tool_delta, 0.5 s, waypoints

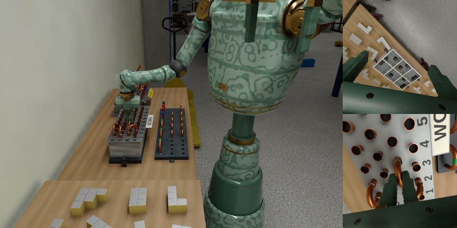R -215 576 1138, 0 100 0, 100 0 -1, 12. L 194 90 507, 0 100 0, 54 0 -84, 110. Base. Camera 727, -1 43 90, 100 2 0

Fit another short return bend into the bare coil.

R500502516500501500488 L499500501500500501500 B500499500
